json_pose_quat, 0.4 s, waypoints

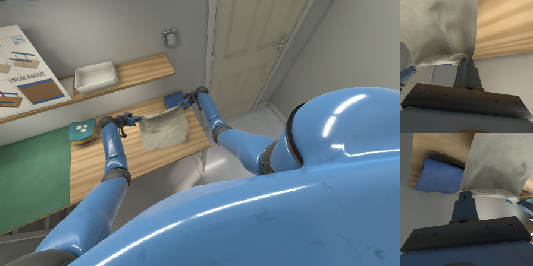R 733 -172 133, 49 49 -72, -70 71 0, 2. L 731 133 134, 50 -49 -72, 71 71 0, 3. Base. Camera 91 -27 856, 45 -20 -87, -41 -91 0
{"right": {"position": [0.733, -0.172, 0.133], "rotation": [0.347, -0.353, 0.857, 0.143], "gripper": 0.002}, "left": {"position": [0.731, 0.133, 0.134], "rotation": [0.348, 0.354, 0.856, -0.142], "gripper": 0.003}, "base": [0.000, 0.000, 0.000]}

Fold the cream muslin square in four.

{"right": {"position": [0.732, -0.171, 0.145], "rotation": [0.352, -0.356, 0.854, 0.144], "gripper": 0.000}, "left": {"position": [0.731, 0.134, 0.144], "rotation": [0.352, 0.352, 0.855, -0.147], "gripper": 0.005}}
